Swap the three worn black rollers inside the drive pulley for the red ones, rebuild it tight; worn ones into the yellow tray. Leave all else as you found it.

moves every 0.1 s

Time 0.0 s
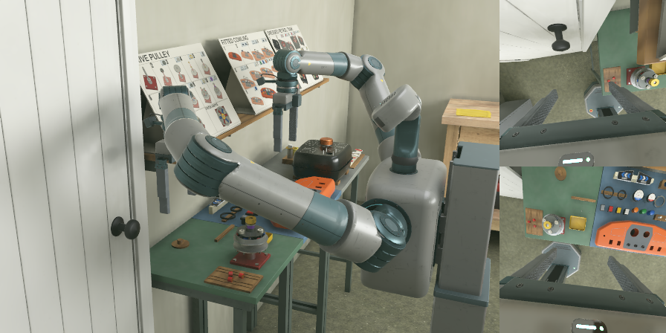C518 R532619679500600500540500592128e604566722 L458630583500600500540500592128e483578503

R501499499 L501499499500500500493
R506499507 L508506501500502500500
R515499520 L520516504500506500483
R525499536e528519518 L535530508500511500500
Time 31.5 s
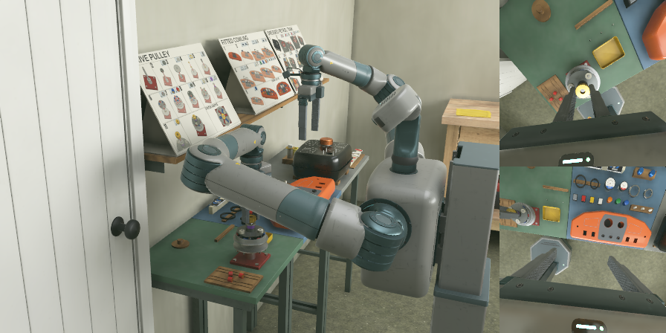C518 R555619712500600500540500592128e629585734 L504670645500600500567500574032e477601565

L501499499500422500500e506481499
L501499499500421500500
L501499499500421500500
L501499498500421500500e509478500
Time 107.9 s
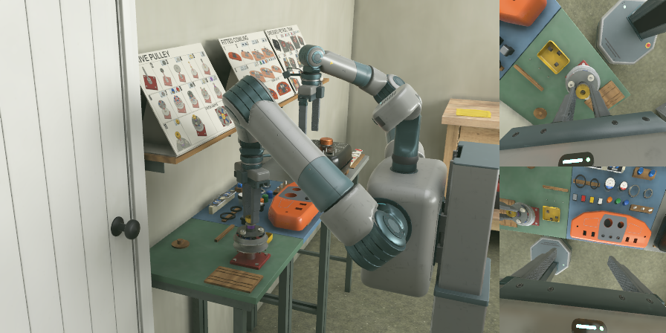C518 R555619712500600500540500592128e629585735 L505670645500600500545500411032e501562570

L501500498500579499500
L501500498500580499500
L501500498500580499500e473533494
L501500499500579499500
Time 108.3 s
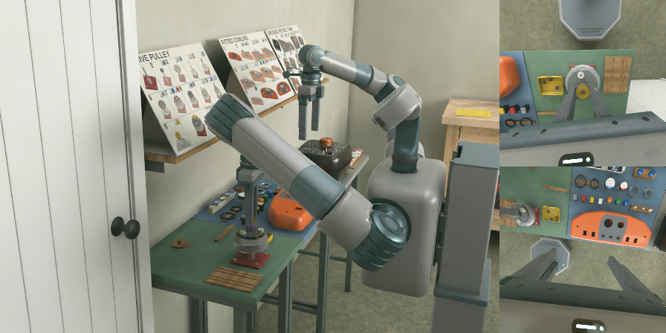C518 R555619712500600500540500592128e629585735 L505670645500600500461500408032e492572567

L501500499500579499500
L501500499500579499500
L501500499500580499500e481531498
L501500499500580499500
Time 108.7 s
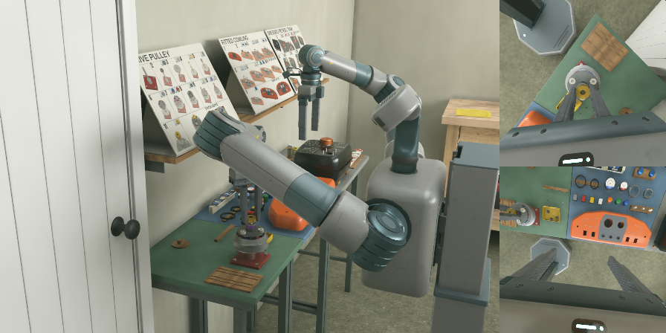C518 R555619712500600500540500592128e629585735 L504670645500600500405500470032e485581565

L502500500500580499500
L502500500500579499500
L502500500500579499500e488527501
L502500500500579499500
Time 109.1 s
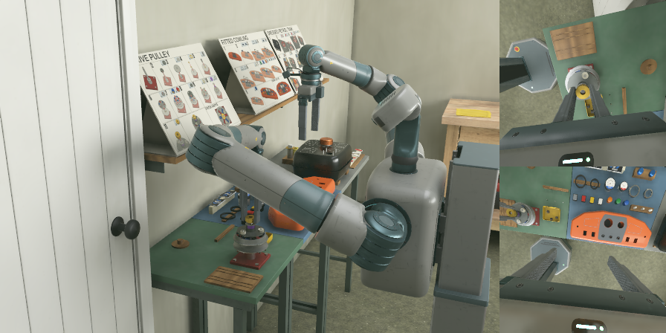C518 R555619712500600500540500592128e629585735 L504670645499600500416500554032e481589564

L503500499500580499500
L503500499500580499500
L503500499500580499500e493523503
L503500499500580499500
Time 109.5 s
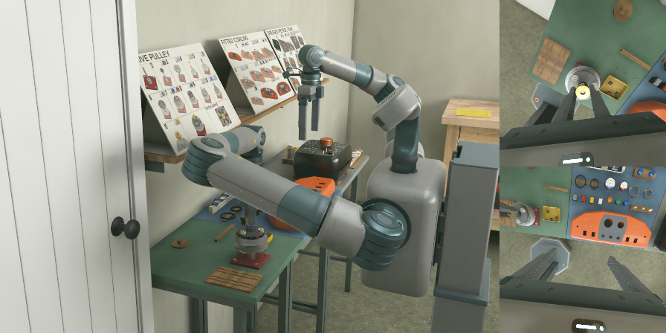C518 R555619712500600500540500592128e629585735 L504670645499600500487500599032e478597564

L503500499499580499500
L503500498499580500500
L503500498499580500500e495520503
L503500498499576500500
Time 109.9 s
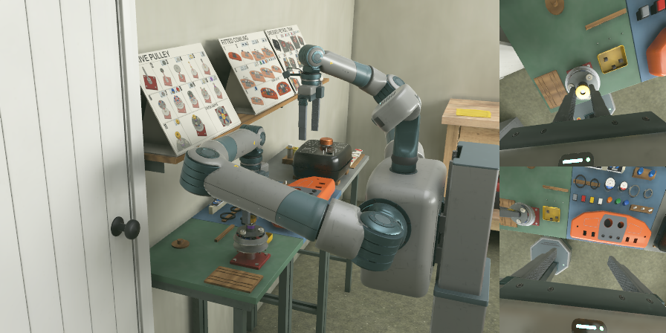C518 R555619712500600500540500592128e629585735 L504670645500600500568500574032e476603565

L503500498499555500500
L503500497499532500500
hold
hold
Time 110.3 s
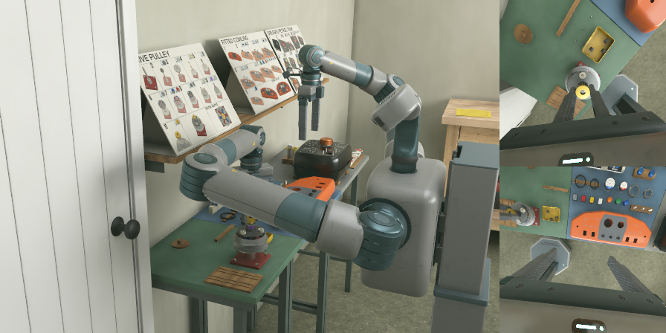C518 R555619712500600500540500592128e629585735 L504670646500600500594500534032e475606565

hold
hold
L501499498500500500500
hold
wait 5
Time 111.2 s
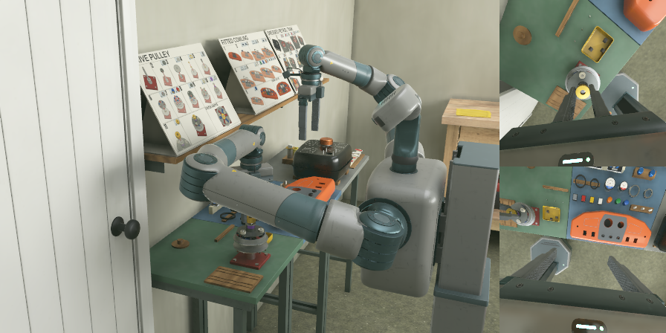C518 R555619712500600500540500592128e629585735 L504670646500600501594500533032e475606565

hold
L501499498500500500511
hold
L500499499
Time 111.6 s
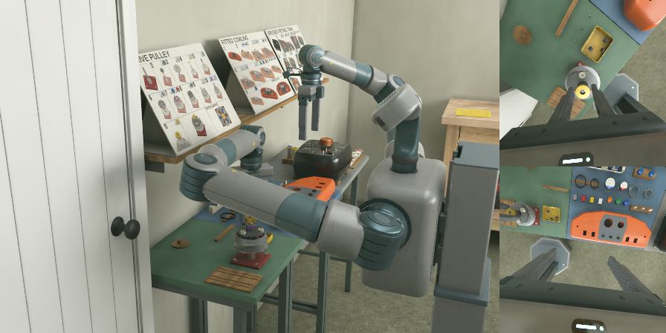C518 R555619712500600500540500592128e629585735 L504670645500600501594500533043e475606565

hold
L500499499500495500500
L502500498499475500500
L503500497499453500500
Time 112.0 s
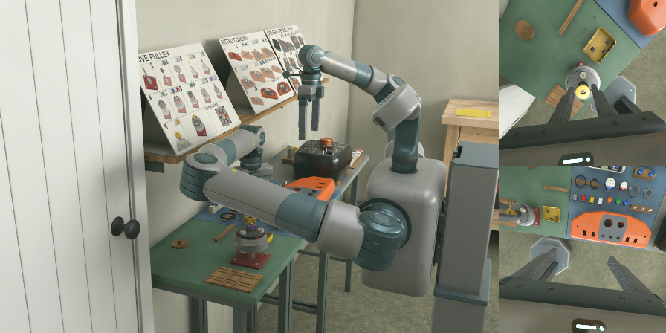C518 R555619712500600500540500592128e629585735 L504670645500600500589500545043e475606565

L502500497500435500500
L501499498500426500500e504484499
L500498498500423500500
L501499499500421500500
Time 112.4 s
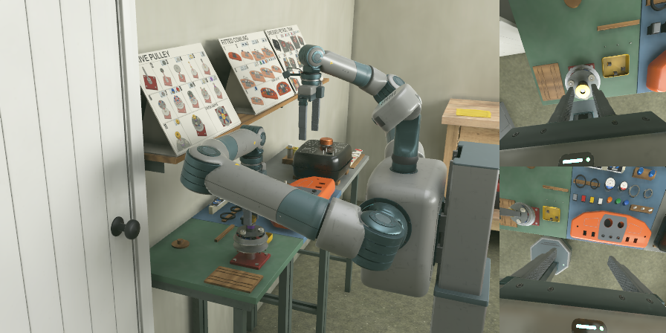C518 R555619712500600500540500592128e629585735 L505671645500600500540500592043e476601565

L501499499500421500500
L501499499500421500500e507480500
L500499499500421500500
L500499499500421501500
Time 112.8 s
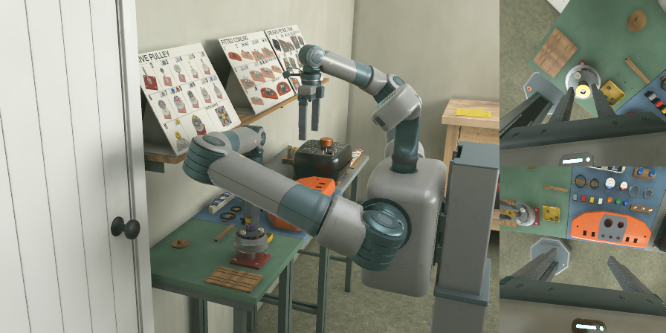C518 R555619712500600500540500592128e629585735 L505671645500600499446501584043e478595565

L501499499500421501500
L501499498500421500500e510478501
L500498498501421500500
L500498499501422500500
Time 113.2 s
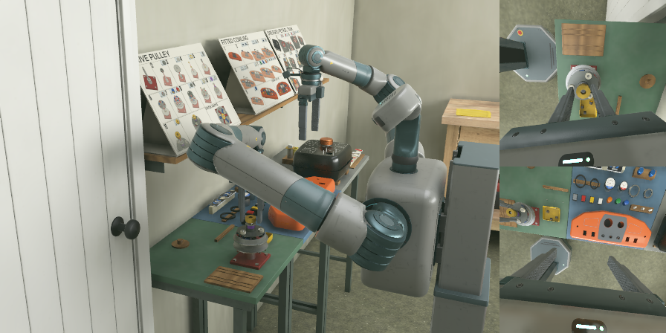C518 R555619712500600500540500592128e629585735 L505671645500600499403500523043e482588565

L501499499501422501500
L501499499500421501500e516474505
L501499499500421500500
L500499498500421500500
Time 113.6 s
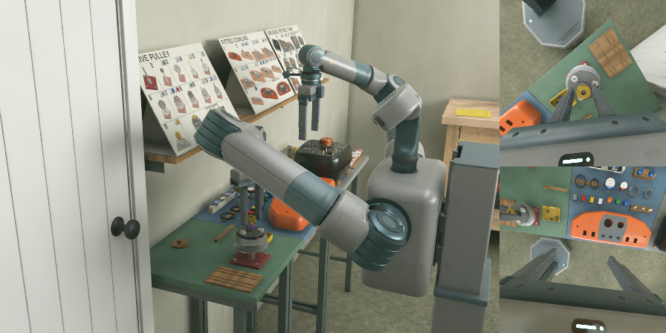C518 R555619712500600500540500592128e629585735 L505671645500600500427500432043e486579566

L500499498500421500500e521472506
L500499498500421500500
L500499499500421501500
L500498499500422501500
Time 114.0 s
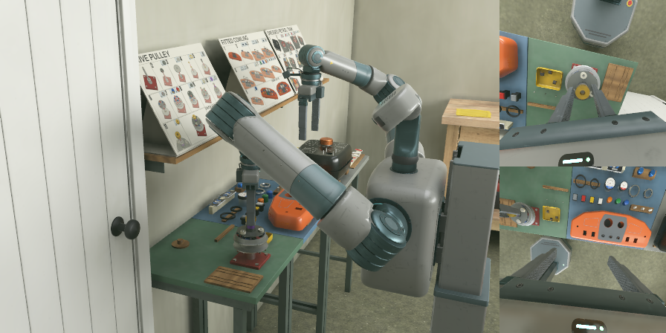C518 R555619712500600500540500592128e629585735 L505671645500600500505500400043e493570567

L501498499500422501500
L500498499500425500500
L500499498500445500500
hold
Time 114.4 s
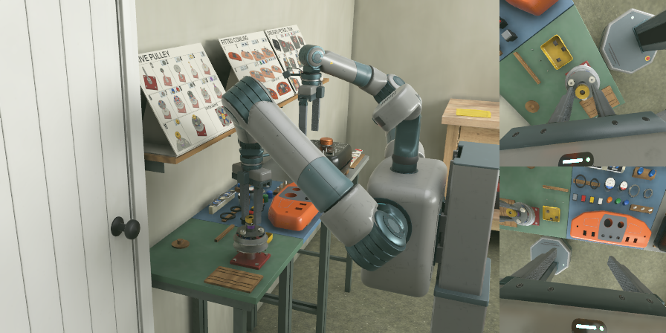C518 R555619712500600500540500592128e629585735 L505670645500600500572500430043e502562570

L500499498500488500500
hold
hold
L501499499
L501499499500513500460
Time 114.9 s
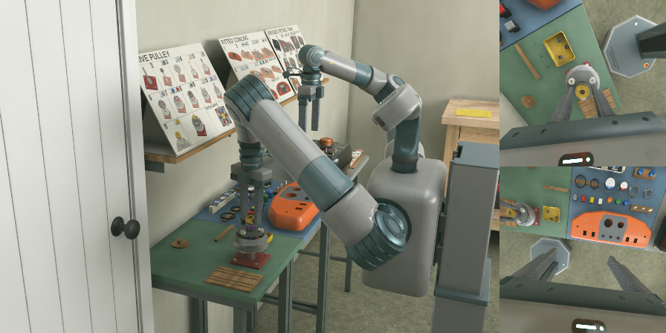C518 R555619712500600500540500592128e629585735 L505670645500600500576500435043e504561571

L501500499500536500460
L501500499500558500465
L501500498500572500500
L501500498500577499500e471530492
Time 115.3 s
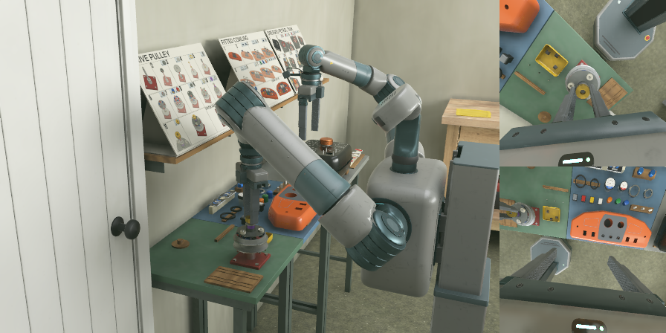C518 R555619712500600500540500592128e629585735 L505670645500600500536500407033e498566569

L501500498500579499500
L501500498500580499500
L501500499500580499500
L501500499500579499500
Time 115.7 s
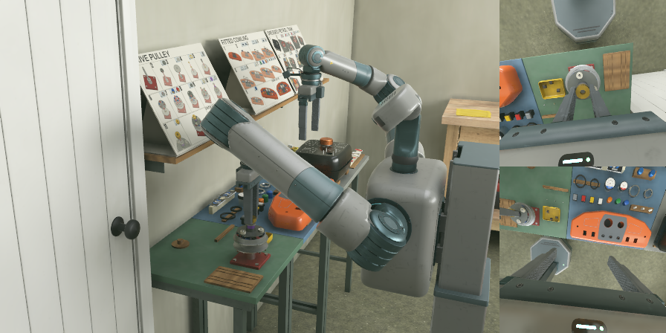C518 R555619712500600500540500592128e629585735 L505670645500600500451500413033e489575566

L501500499500579500500
L501500499500579500500e483529498
L501500499500579500500
L502500499500579500500
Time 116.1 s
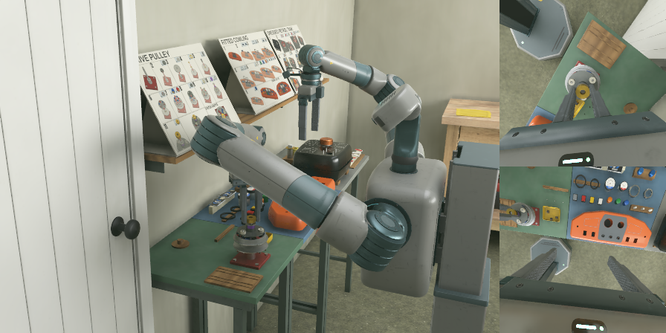C518 R555619712500600500540500592128e629585735 L504670645500600500402500481033e483584565

L502500499500579499500
L502500499500579499500e489526501
L502500499500580499500
L502500499500580499500
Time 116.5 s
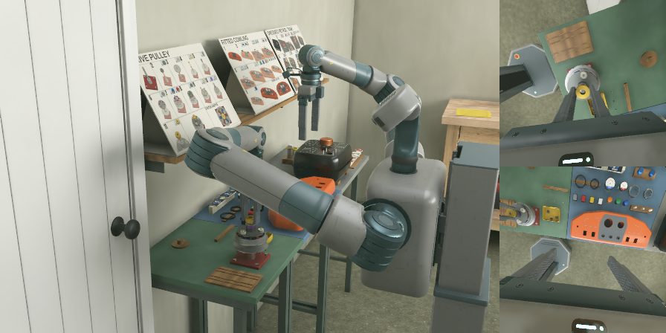C518 R555619712500600500540500592128e629585735 L504671645499600500422500563033e480592564

L502500499500580499500
L503500499500579500500e493523504
L503500499499579500500
L503500499499579500500
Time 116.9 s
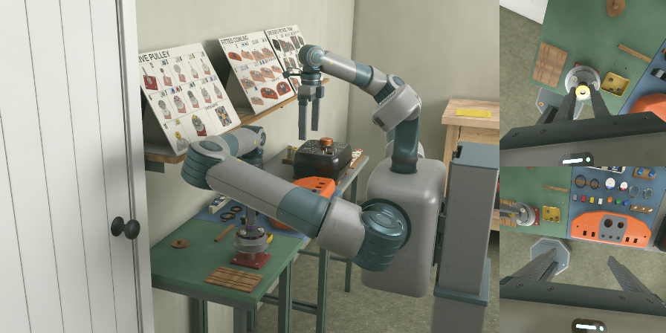C518 R555619712500600500540500592128e629585735 L504671645499600500498500600033e477599564

L503500498499579500500e495521504
L503500498499580500500
L503500498499580500500e497517504
L503500498499567500500
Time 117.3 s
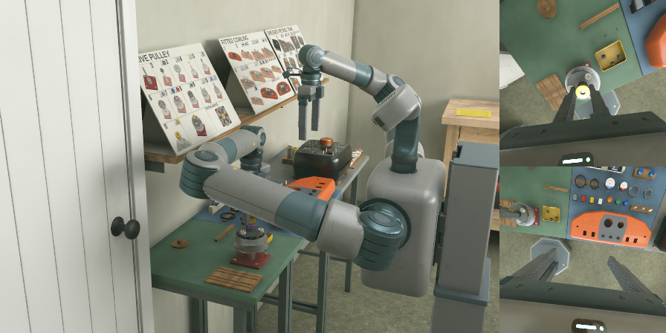C518 R555619712500600500540500592128e629585735 L504671645500600501568500574033e475605565

L502500498499543500500
L502500498499521500500
hold
hold
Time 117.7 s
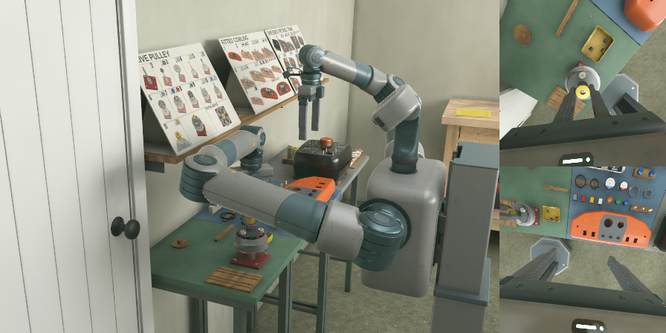C518 R555619712500600500540500592128e629585735 L504671645500600501594500534033e475607565

hold
L502500498499500500511
hold
hold
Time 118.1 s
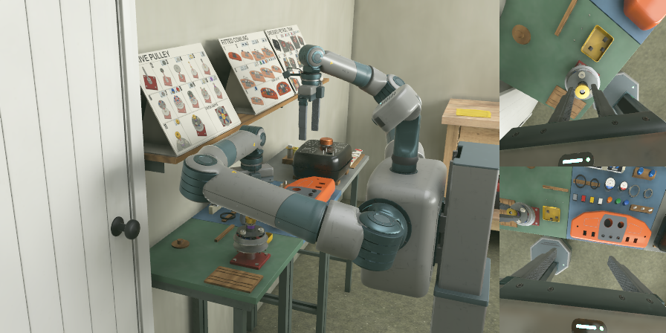C518 R555619712500600500540500592128e629585734 L505671645500600500594500533044e475607565

L501499498500500500500
L501499498500496500500
L501499498500476500500
L500499499500452500500
